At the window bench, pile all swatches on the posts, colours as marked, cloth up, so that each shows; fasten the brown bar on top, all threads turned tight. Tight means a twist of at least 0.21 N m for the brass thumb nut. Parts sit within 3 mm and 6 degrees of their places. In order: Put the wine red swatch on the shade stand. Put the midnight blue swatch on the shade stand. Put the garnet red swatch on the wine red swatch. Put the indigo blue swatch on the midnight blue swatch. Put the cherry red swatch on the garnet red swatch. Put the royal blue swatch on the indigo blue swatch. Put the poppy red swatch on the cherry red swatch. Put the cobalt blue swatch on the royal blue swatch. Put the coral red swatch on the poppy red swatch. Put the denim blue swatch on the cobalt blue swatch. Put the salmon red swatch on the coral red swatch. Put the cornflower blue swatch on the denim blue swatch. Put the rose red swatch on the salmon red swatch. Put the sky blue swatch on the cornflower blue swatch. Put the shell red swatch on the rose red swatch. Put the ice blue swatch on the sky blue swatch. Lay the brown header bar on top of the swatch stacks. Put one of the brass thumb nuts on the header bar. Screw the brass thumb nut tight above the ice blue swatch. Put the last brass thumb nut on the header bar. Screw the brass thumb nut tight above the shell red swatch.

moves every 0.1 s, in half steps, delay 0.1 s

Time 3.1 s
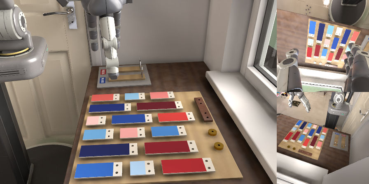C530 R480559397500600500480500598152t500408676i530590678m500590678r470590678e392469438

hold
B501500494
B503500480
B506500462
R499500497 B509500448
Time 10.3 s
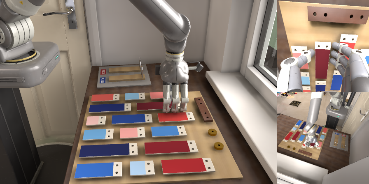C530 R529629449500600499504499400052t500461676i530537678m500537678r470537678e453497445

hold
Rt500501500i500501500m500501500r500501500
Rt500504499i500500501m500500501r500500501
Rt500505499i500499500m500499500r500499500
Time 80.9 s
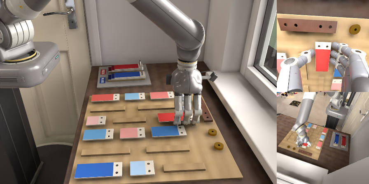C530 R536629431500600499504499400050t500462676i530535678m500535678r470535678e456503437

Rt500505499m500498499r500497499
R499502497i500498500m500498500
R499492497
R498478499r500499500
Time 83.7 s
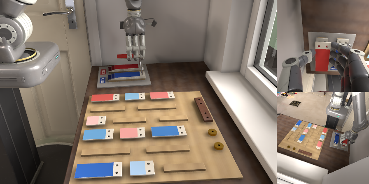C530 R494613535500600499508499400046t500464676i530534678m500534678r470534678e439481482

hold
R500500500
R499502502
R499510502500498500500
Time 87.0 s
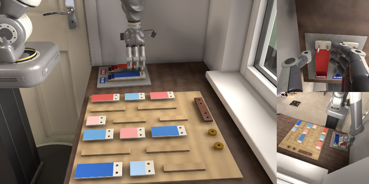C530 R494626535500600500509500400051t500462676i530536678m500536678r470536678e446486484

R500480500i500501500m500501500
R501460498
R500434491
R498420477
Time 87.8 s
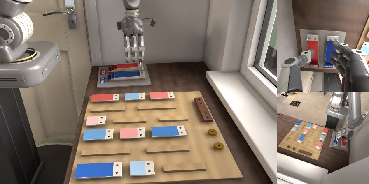C530 R493610520501600500509500400052t500461676i530537678m500537678r470537678e433477476

R488502394
R489502392
R490502394499502502500
R489502396
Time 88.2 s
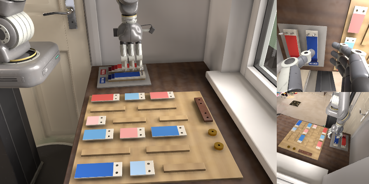C530 R490610497500600500508500400052t500461676i530537678m500537678r470537678e425473469

R488504394
R488502394e477494471
R488502394498502499500e481496471
R488502394
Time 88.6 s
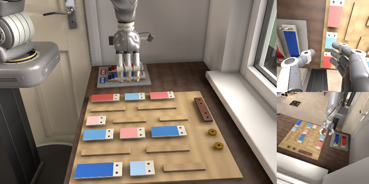C530 R488610476500600500508500400052t500461676i530537678m500537678r470537678e419471463

R489502396
R490502394
R490502394499502502500
R490502394
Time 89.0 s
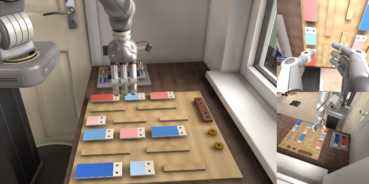C530 R485611450500600500507500400052t500461676i530537678m500537678r470537678e416471457

R488504394
R487504395498502499500
R489502396
R490502394e499512457
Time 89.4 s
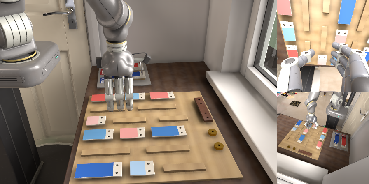C530 R482612426500600500506500400052t500461676i530537678m500537678r470537678e416472450

R490502394e499516453
R488502394497502501500e502516456
R489502396
R489502396
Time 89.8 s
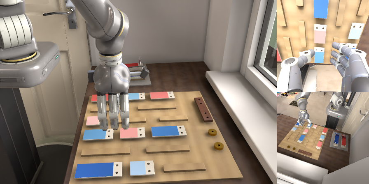C530 R480612403500600499505499400052t500461676i530537678m500537678r470537678e416476440

R488502394
R488506394
R490520403
R491534420
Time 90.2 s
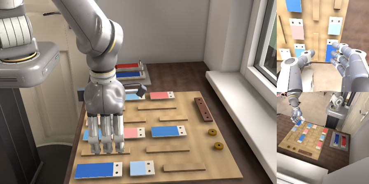C530 R477614380500600499505499400052t500461676i530537678m500537678r470537678e417481429

R495540453498502499500e507530459
R499540484
R501534498
R502526501
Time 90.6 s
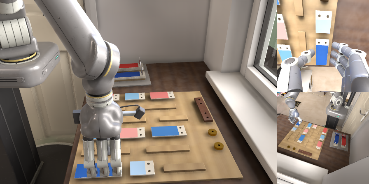C530 R476622371500600499504499400052t500461676i530537678m500537678r470537678e419487420

hold
R499502502
R499500502
hold
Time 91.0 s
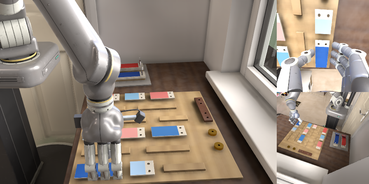C530 R476625371500600499504499400052t500461676i530537678m500537678r470537678e421489419

R500502500
R501510503
R500518504
R498522504
R499520502
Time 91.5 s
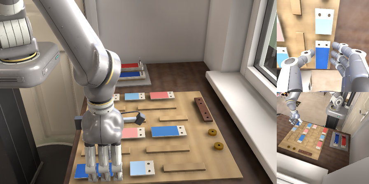C530 R476627371500600499504499400052t500461676i530537678m500537678r470537678e421489418

R500512500
hold
hold
Rt500501500r500499500
Rt500504500i500498500m500498500r500498500
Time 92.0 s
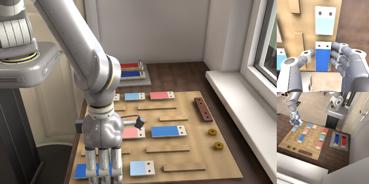C530 R476629372500600499504499400052t500461676i530537678m500537678r470537678e422491417

Rt500505499r500497499
Rt500505499i500497499m500497499
Rt500505499r500497499
Ri500498500m500498500r500498500
R499498497
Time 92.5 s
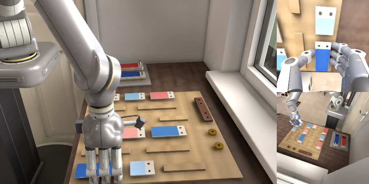C530 R476629372500600499504499400048t500463675i530535678m500535678r470534678e422491417

R499490497
R500468500t500504500i500498500m500498500r500498500
R502442505
R504426524r500497500
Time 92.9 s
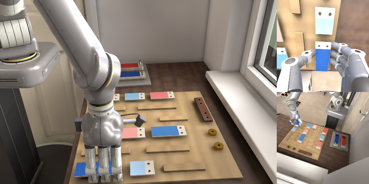C530 R476626372500600499504499400047t500464675i530534678m500534678r470534678e421489419

R506426550t500505499i500497499m500497499
R511444577
R514472597
R515490604e494476544
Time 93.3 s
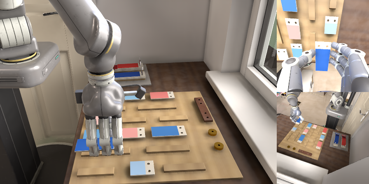C530 R477613379500600498504498400046t500464676i530534678m500534678r470534678e417480430

R514498606502498501500
R513500605
R514500607
R514498606
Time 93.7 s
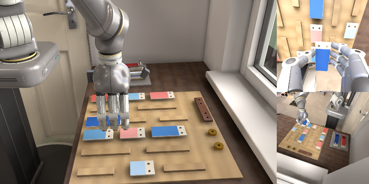C530 R481610405500600498505498400046t500464676i530534678m500534678r470534678e416475440

R514500606502498501500
R514500606
R514500606
R514500606
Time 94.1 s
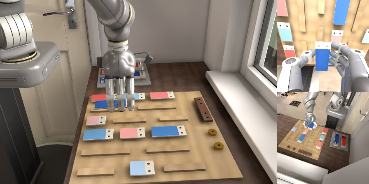C530 R484610428500600499506499400046t500464676i530534678m500534678r470534678e416472450

R514500606
R514498607502498501500e507498521
R514498606
R515500604
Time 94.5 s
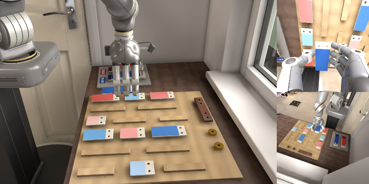C530 R487610452499600499506499400046t500464676i530534678m500534678r470534678e418471457

R514500606
R514500607501498498500
R514500606
R514500606503498499500
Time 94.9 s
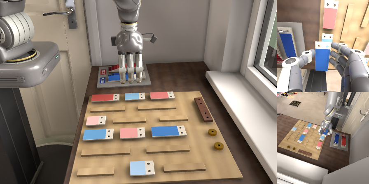C530 R491610475500600499507499400046t500464676i530534678m500534678r470534678e421472462

R514500606
R514500603e534514521
R515500604e536518522
R514508585
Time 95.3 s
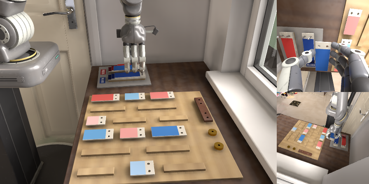C530 R494610496500600499508499400046t500464676i530534678m500534678r470534678e428474468

R505518556
R504518529
hold
R500502500
